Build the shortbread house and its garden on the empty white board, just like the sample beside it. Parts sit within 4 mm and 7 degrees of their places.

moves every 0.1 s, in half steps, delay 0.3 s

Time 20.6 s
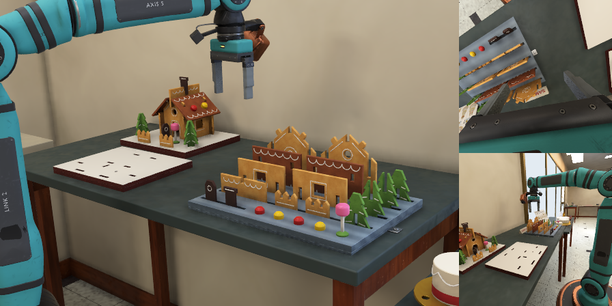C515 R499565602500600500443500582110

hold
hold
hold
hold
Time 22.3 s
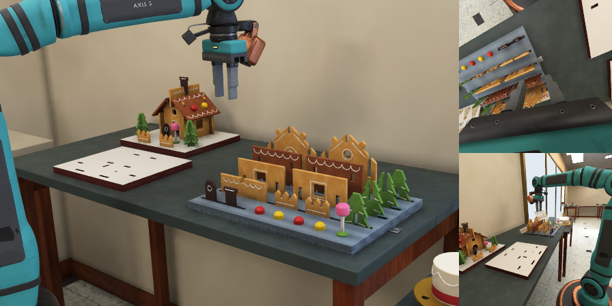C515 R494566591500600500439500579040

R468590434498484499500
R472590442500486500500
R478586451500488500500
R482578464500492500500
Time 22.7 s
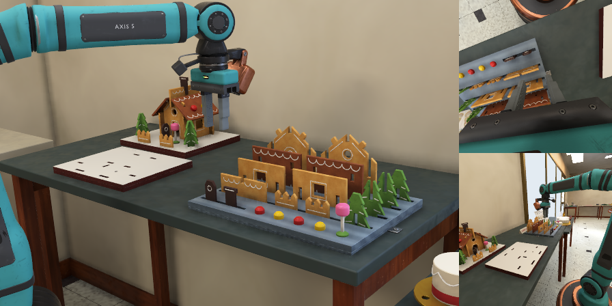C515 R488581578500600500431500573040

R488566476499494499500
R491548487
R497532494
R499516499
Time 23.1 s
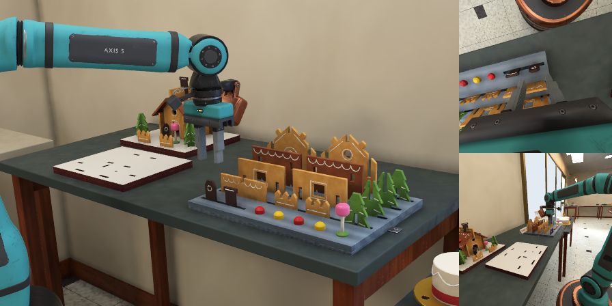C515 R484599569500600500426500567040

hold
R497500500
hold
hold
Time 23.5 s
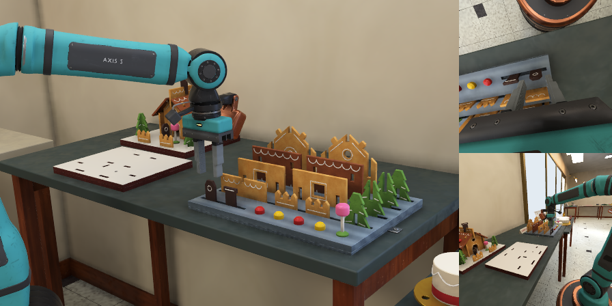C515 R484603568500600500425500567040

R499498499
hold
hold
R497496497
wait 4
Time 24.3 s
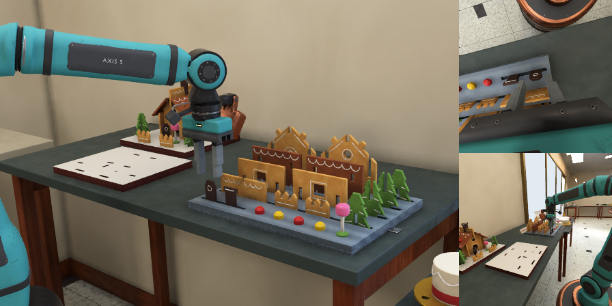C515 R484603568500600500426500567040

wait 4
R499506501
R499516501
R499528501
R500534500
R500536500
R499532499
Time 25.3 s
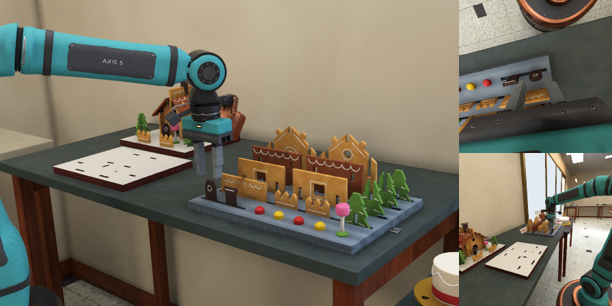C515 R484604568500600500426500567040

R497524500
R497516500
R497510500
hold
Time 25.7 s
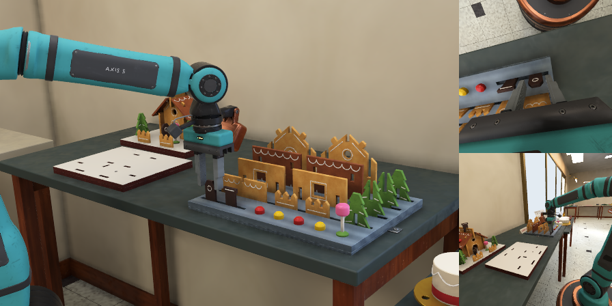C515 R484611568500600500426500567040

hold
R499498499501500499489
hold
hold
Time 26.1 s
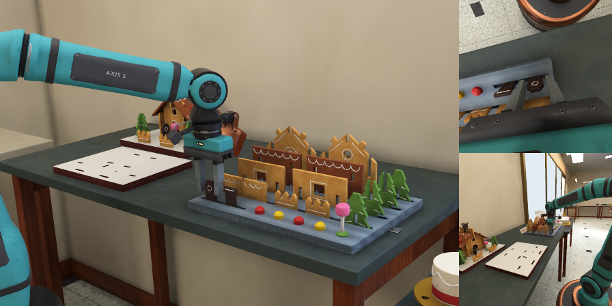C515 R484614568500600500426500567040

hold
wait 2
R499484499
R497470500
R493458504
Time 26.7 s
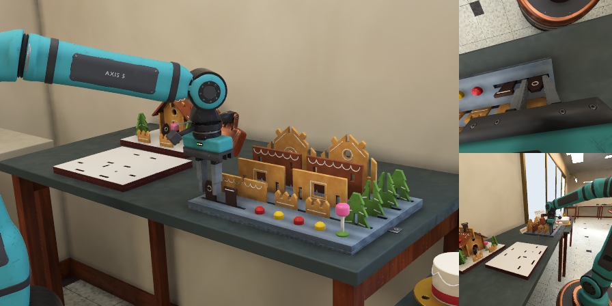C515 R484614568500600500426500567029

R485456513
R470454529500492500500
R453456547500482503500
R436462564500472500500
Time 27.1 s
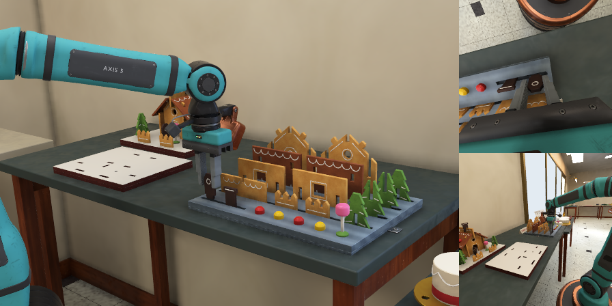C515 R483609569501600500426500567029

R428468574500464500500
R426474575500458500500
R430480572501456502500
R434484567501456502500
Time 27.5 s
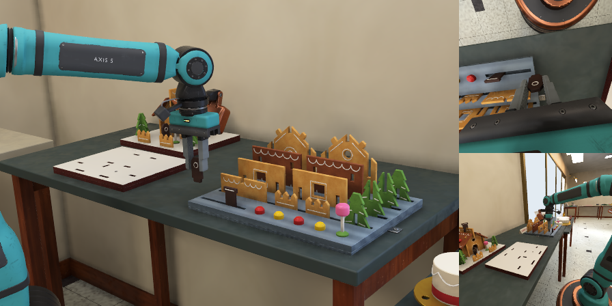C515 R475601578500600500418500557029

R437486563503456501500
R438488562501456502500
R441490560503456501500
R442492559500456502500
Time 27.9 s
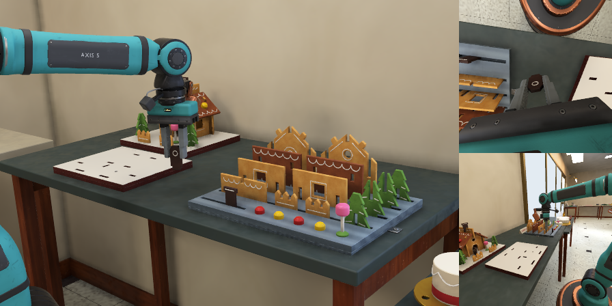C515 R462598591500600499406501533029

R442494558502456500500
R443496557502456500500
R443496557502456500500
R443496557500454502500
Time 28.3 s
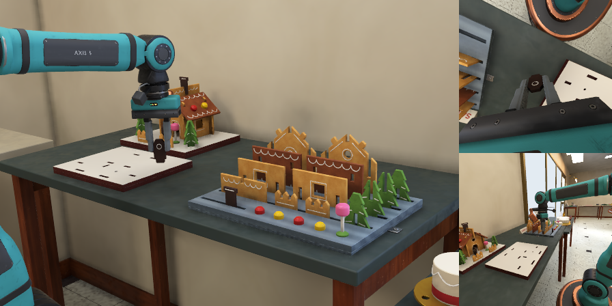C515 R452596602500600499400500505029

R443498558500454502500
R442500558502456502500
R440500560502456501500
R438502563502456501500
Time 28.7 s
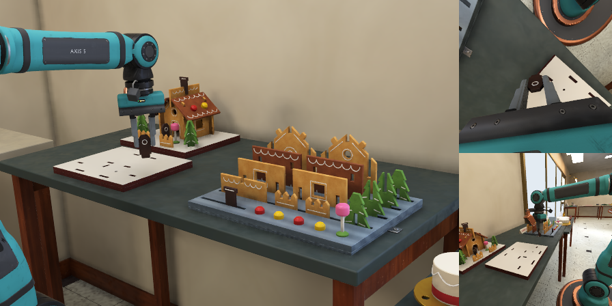C515 R442596612500600499403500477029

R437504567500456500500
R432508571501456503500
R427510575501456503500
R423516578502458501500
